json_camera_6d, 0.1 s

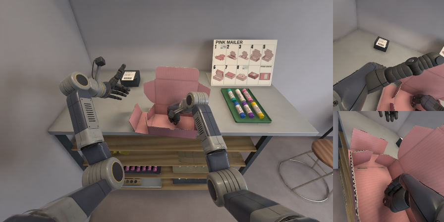R 37 55 773, 0 73 68, -59 -55 59, 9, tips 15 35 124, 20 58 125, 4 60 125, -13 60 122, -27 62 110. L -169 -74 679, 77 34 54, 38 43 -82, 90, tips 122 -1 32, 21 -106 124, 4 -106 125, -12 -107 122, -34 -97 106. Base. Head 0 42. Camera 1427, 0 -74 -67
{"right": {"position": [0.037, 0.055, 0.773], "rotation": [-0.808, 0.397, -0.435, -0.589, -0.551, 0.591], "gripper": 0.009, "thumb": [0.015, 0.035, 0.124], "index": [0.020, 0.058, 0.125], "middle": [0.004, 0.060, 0.125], "ring": [-0.013, 0.060, 0.122], "little": [-0.027, 0.062, 0.110]}, "left": {"position": [-0.169, -0.074, 0.679], "rotation": [0.507, -0.838, -0.201, 0.380, 0.427, -0.820], "gripper": 0.090, "thumb": [0.122, -0.001, 0.032], "index": [0.021, -0.106, 0.124], "middle": [0.004, -0.106, 0.125], "ring": [-0.012, -0.107, 0.122], "little": [-0.034, -0.097, 0.106]}, "base": [0.000, 0.000, 0.000], "head": [0.002, 0.734]}

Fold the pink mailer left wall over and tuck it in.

{"right": {"position": [0.038, 0.056, 0.771], "rotation": [-0.809, 0.396, -0.435, -0.588, -0.543, 0.599], "gripper": 0.016, "thumb": [0.016, 0.027, 0.126], "index": [0.022, 0.059, 0.125], "middle": [0.004, 0.060, 0.126], "ring": [-0.013, 0.060, 0.122], "little": [-0.027, 0.062, 0.110]}, "left": {"position": [-0.166, -0.067, 0.697], "rotation": [0.414, -0.874, -0.256, 0.389, 0.424, -0.818], "gripper": 0.090, "thumb": [0.122, -0.001, 0.032], "index": [0.020, -0.106, 0.124], "middle": [0.003, -0.107, 0.126], "ring": [-0.012, -0.106, 0.122], "little": [-0.034, -0.098, 0.106]}, "base": [0.000, 0.000, 0.001], "head": [0.003, 0.736]}
